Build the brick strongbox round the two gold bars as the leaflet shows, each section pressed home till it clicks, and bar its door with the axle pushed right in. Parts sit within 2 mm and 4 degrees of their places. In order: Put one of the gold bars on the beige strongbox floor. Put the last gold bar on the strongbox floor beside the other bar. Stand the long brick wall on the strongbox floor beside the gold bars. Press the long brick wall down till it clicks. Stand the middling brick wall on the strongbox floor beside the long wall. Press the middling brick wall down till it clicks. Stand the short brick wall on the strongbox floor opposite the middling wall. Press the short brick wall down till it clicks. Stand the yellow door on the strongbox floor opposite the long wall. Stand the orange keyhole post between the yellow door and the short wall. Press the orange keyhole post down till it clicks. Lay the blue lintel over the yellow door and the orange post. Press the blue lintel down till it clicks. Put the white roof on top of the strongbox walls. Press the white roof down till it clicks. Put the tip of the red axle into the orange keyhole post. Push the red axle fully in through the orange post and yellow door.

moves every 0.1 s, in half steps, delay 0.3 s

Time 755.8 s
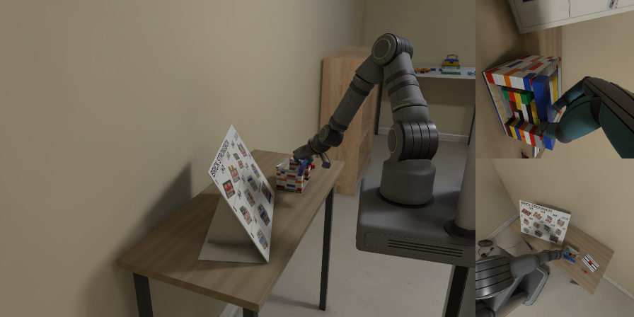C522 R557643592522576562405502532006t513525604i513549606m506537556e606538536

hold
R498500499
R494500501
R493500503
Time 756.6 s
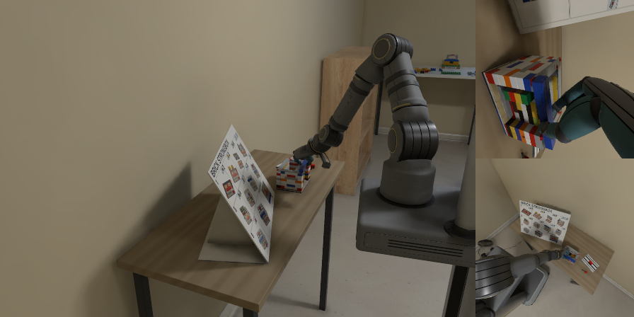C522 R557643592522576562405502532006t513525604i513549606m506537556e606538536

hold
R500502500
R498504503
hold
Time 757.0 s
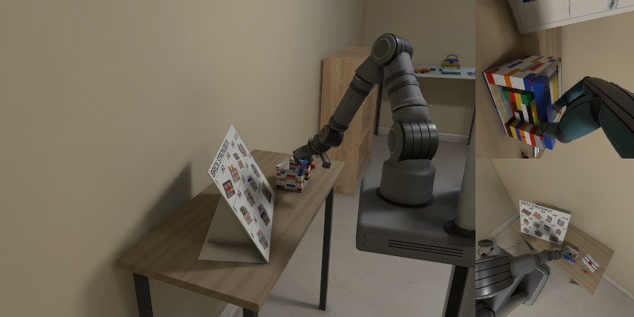C522 R557643591522576562405502532006t513525604i513549606m506537556e606538535

R498504503t501506499i501494498
Rt501507498i501493497m500501499
R499500502t501508498i501492497m500501498
Rt501510497i501491497
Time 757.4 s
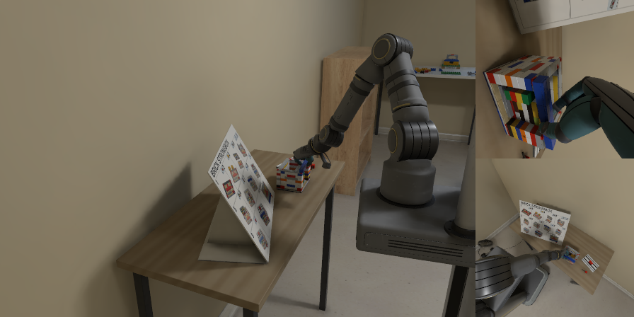C522 R557643591522575562405501532006t513525604i513549606m506537556e606538536

Rt501511497m500500498
Rt501507498i501494498
Rt501504499i501495499
Rm500500501
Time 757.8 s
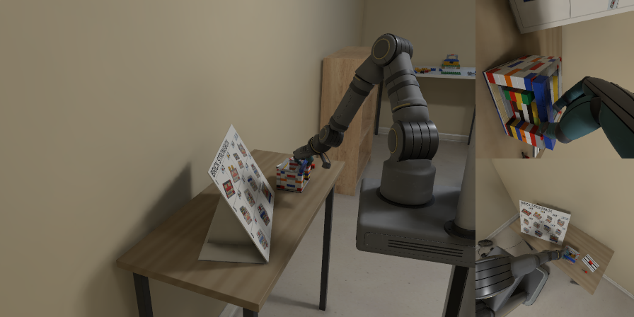C522 R557643592522575562405502532006t513525604i513549605m506538555e606538536

hold
R499498502502504501500m500500502
R499496502502510504500
R499496502503514507500
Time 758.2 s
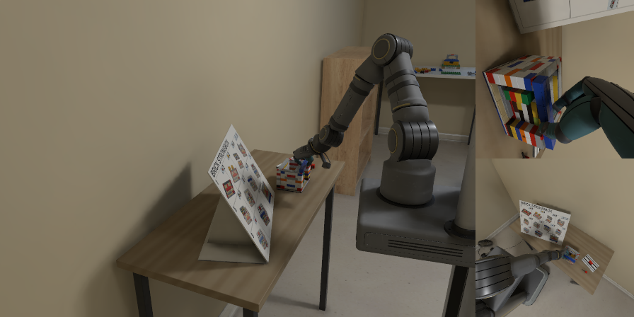C522 R557643592522576562405502532006t513525604i513549606m506537554e606538536

R499498502502512504500
R502500501
R502502501
hold
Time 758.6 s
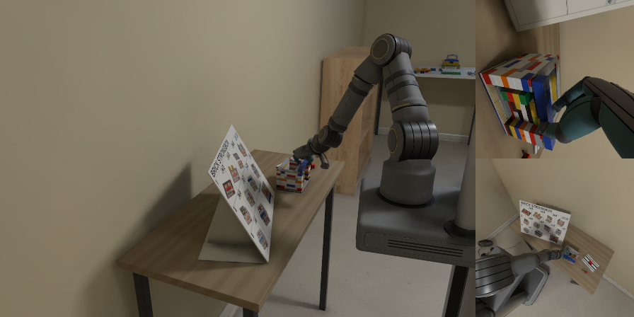C522 R557643592524575561407499537006t513525604i513549606m506537556e605538536

R500502500
hold
R494502501
R492502502
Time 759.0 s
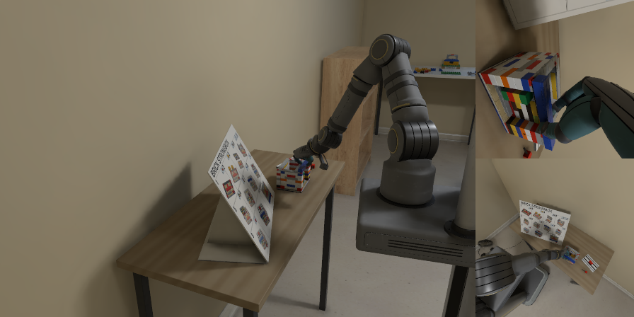C522 R557643592524575561408499538006t513525604i513549606m506537556e605538536

hold
R497500501
R503500499t501507498
R506500499t501508498i501494498
Rt500506499i500496499
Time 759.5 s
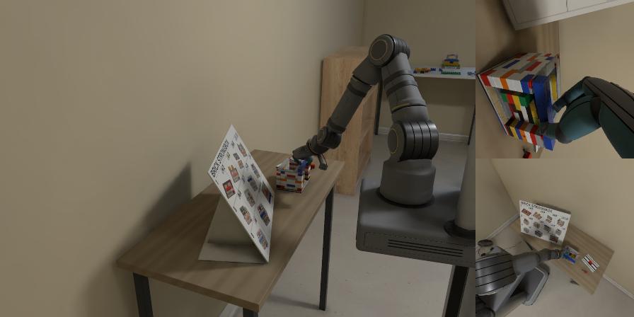C522 R556643592524575561408499538006t513524604i514549606m506537556e604538536

R501500498
R497500501t501504499i501494498
R493500503
hold
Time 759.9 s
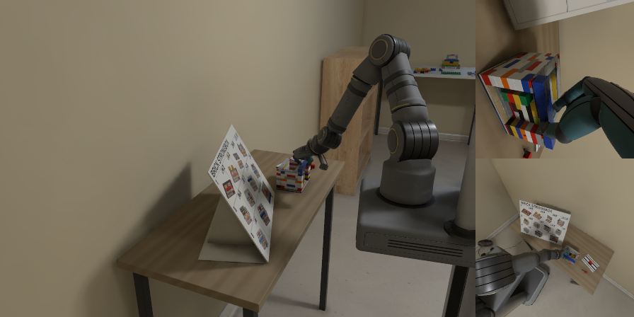C522 R557643592524575561408499538006t513525604i513550606m506537556e604538536

R497500501
R501500498t501506499i500496499
R504500498
R504500498
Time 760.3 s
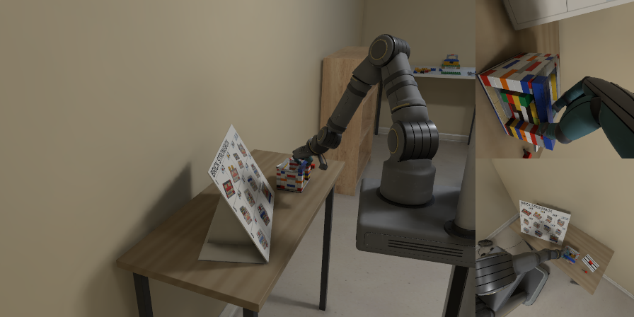C522 R557643592524575561408499538007t513524604i514548605m506537556e604538536

R501500498
R497502501e506504506
R494502501
hold
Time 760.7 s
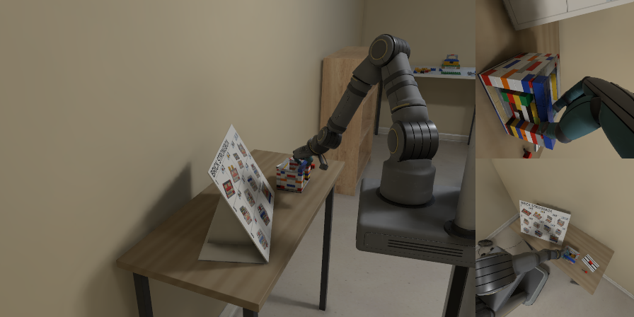C522 R557643592524575561408499538006t513525604i513550606m506537556e604538536

Rt501506499i501493498
R500500500t501507498
R504500498t502509497i501492497m500500499
Rt502510497i501492497m500500498
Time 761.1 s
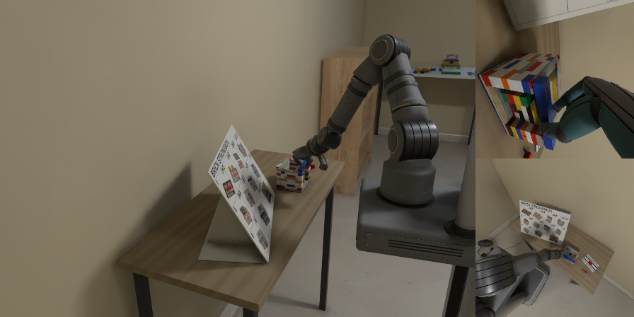C522 R557643592524575561408499538006t513525604i513549606m506537556e605538537

Rt502506499i501494498
R499502502t502504499i501495498
R498504503m500500501
Rt501505499i501493498
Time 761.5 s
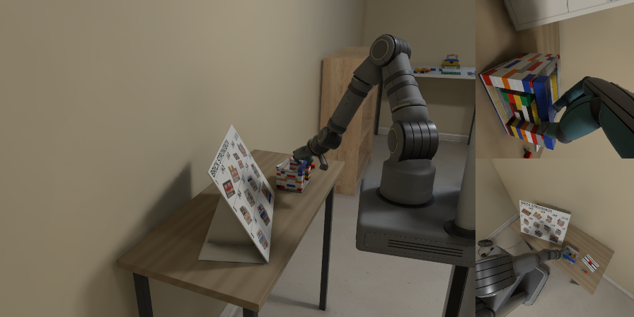C522 R557643591524575561408499538005t513526604i513550606m506538554e605538536

Rt501507498i501493498
R499500502t502508498i501492498
Rt502509498i501491497m500500499
Rt502510498i501490497
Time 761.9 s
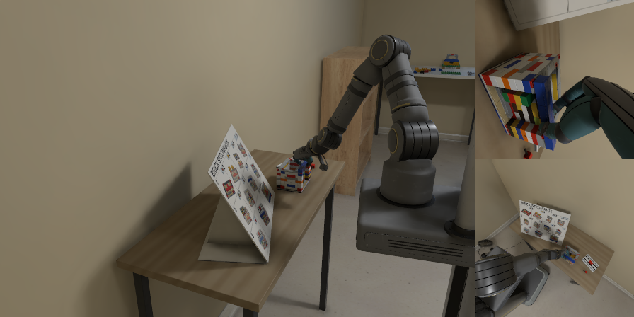C522 R557643592524575561408499538006t513525604i513549605m506537555e605539537

R499500502t502511497i502490496m500500498
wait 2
Rt501507498i501494498
Rt500501500i500499500m500500501
Rt500499500i500501500
Rt500498500i500501500
Rt500498500i499502500
Rt500498500i499503500
Rt500494500i499509500m500500502
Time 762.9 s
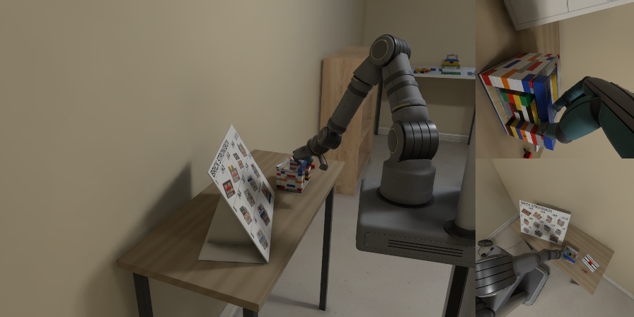C522 R557643592524575561408499538008t513524604i514550605m506537554e605538536

Rm500499503
Rt500497500
Rt500501500m499500505
R498496499t500501500m499500505
R498486499m500500502
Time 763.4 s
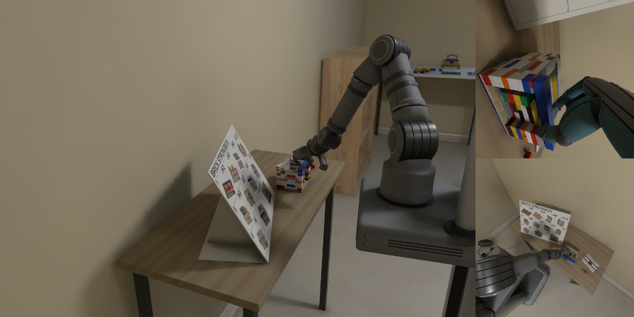C522 R557643592524575561408499538016t513519604i513557605m506537556e605539537

R498476499m500500502
R500470500m500500502
R504472501
R519482500
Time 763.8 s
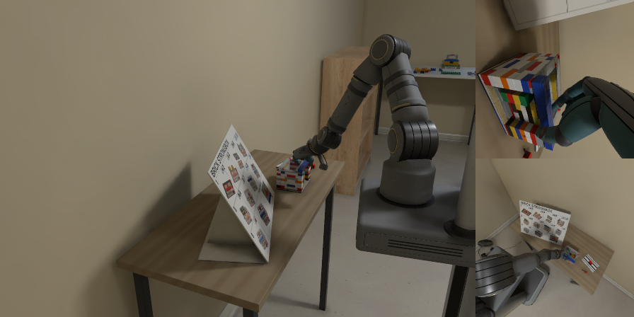C522 R557643592524575561408499538017t513519604i512560605m505537560e605538536

R529492500
R533500500
R527506499
R517512499
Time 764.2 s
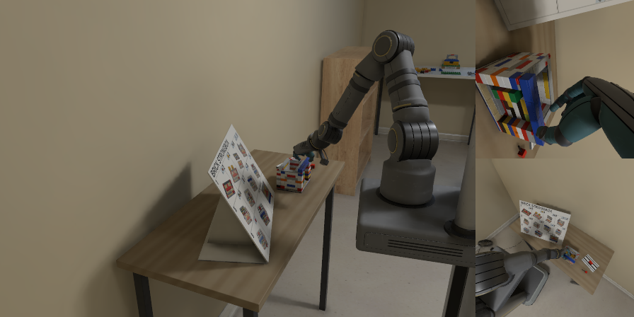C522 R558639592524575561408499538017t513519604i512560605m505536562e605535532

R510518499
R504522501
R504524501
R504528498
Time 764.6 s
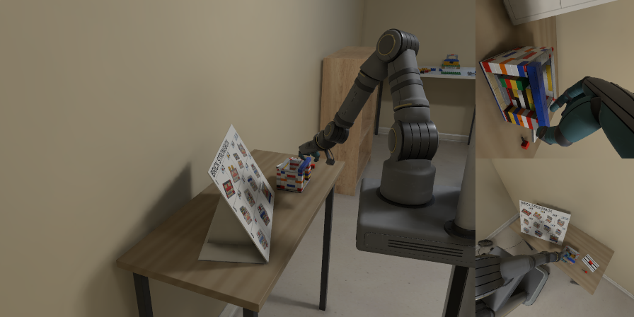C522 R562639591524575561408499538017t513519604i512560605m505536562e608534532

R506532499i501499500
R502532501
hold
R503530499i502498501
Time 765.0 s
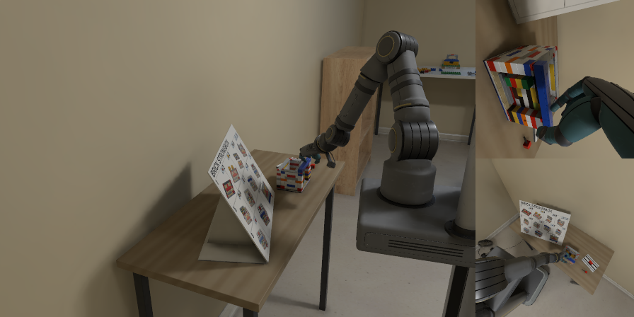C522 R563641591523574563408497538017t513519604i512560605m505536562e608536534

R507530497e507512514
R506530499
R502526501
R499514502
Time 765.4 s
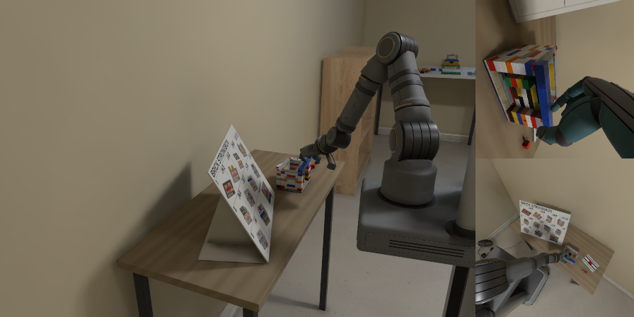C522 R563641591523573564408495538017t513519604i512560605m505537562e608537535

R498504503i503497501
R498492503
R498484503
hold
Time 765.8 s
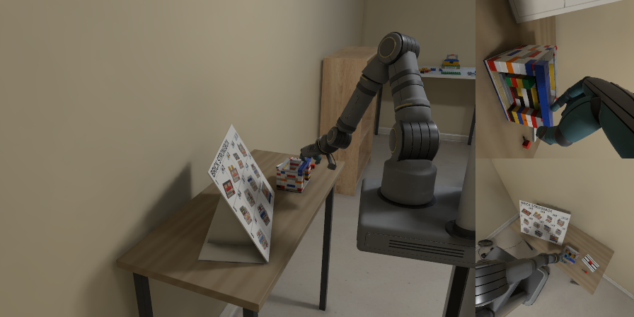C522 R563641591523574564408495538018t513519604i512561605m505537562e609537535

R497488501498500499500
Ri499501499
Ri498501499
R500500500
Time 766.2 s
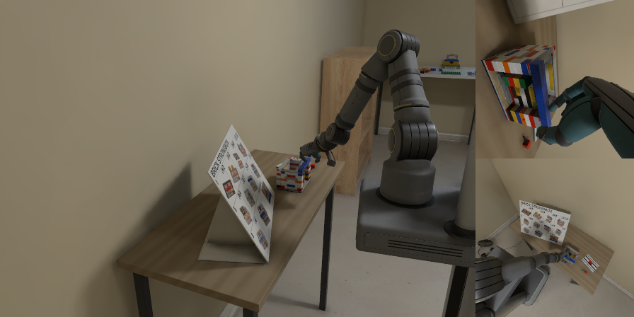C522 R563639592524575561408498538016t513519604i514558606m505537562e608534531

Ri499501500
R500482500
R500460500
R500444500
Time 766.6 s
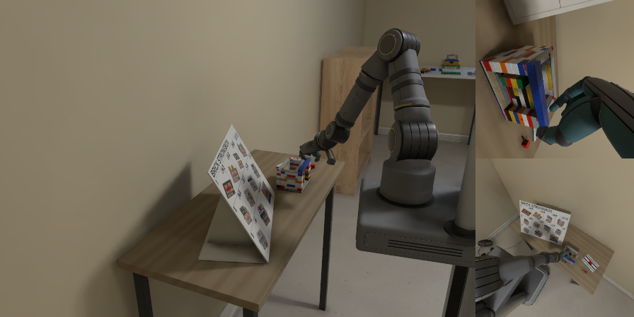C522 R563639591524575561408498538017t513519604i513559605m505537562e608534531

R500444500
R499460502
hold
hold
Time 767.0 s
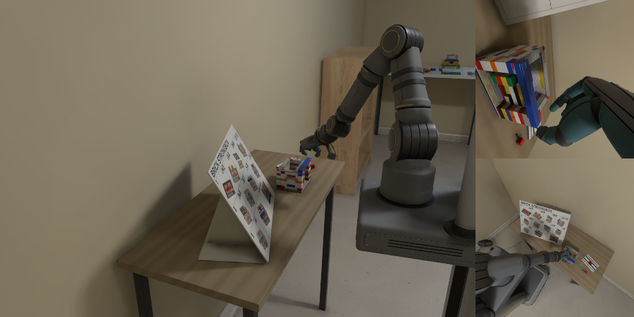C522 R563632591524575561408498538017t513519604i513560605m505537562e608531526

hold
hold
hold
B498495500
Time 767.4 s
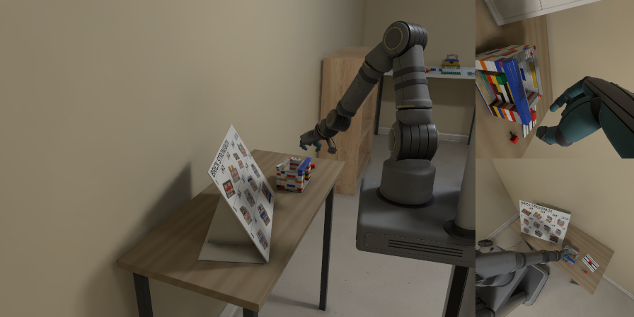C522 R563629592524575561408498538017t513519604i513560605m505537562e608529521

B494486500
B489474500
B484463499
R502500504 B480454499
B477448500
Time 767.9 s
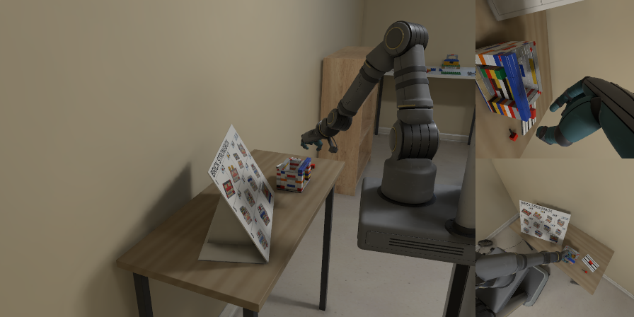C522 R565629594524575561408498538017t513519604i513560605m505537562e610529523

B476444500
B475442499
B475442499
B476445500
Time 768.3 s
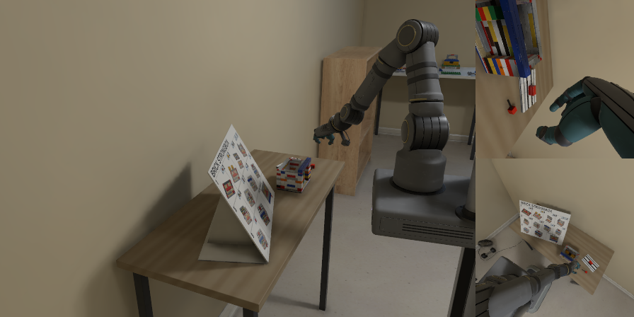C522 R580629611524575561408498539017t513519604i513560605m505537562e623529539

B479451500
B482459499
B487469499
B491480500
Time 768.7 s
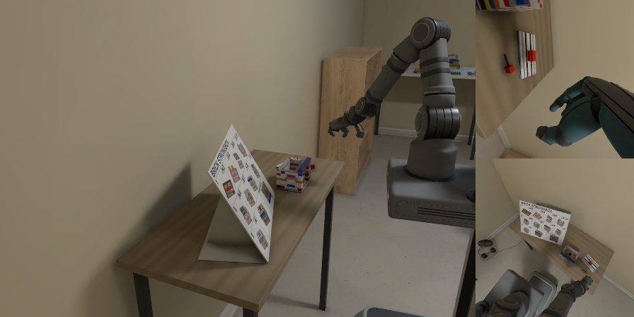C522 R599629632524575561408498539017t513519604i513560605m505537562e641528559

B496491500
hold
hold
hold
